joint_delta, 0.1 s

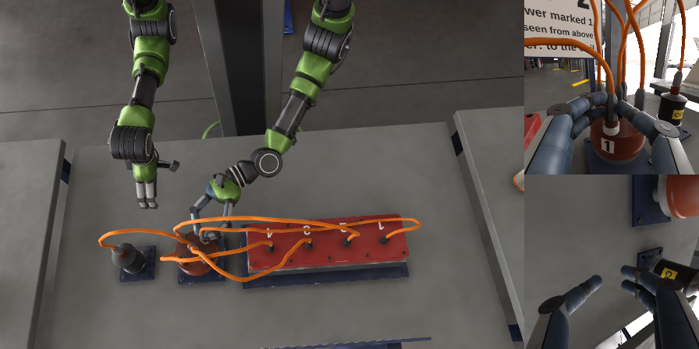R joints 5 -16 113 -5 -109 -4, 395 -267 73, 46 -8 -89, 89 1 46, 26, tips 0 -22 145, 12 21 146, -12 21 147. L joints -34 -4 74 118 -35 -39, 517 -116 142, 91 -42 3, -42 -91 -8, 11, tips 0 14 144, 12 -14 145, -12 -14 145. Torso joints 729. Base. Camera 780 28 1040, -41 0 -91, 6 100 -3

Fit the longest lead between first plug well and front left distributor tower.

R500499500500501500500t500500500i500500500m500500500 L500500500499500501489t500484493i500513495m500512495 B500500500
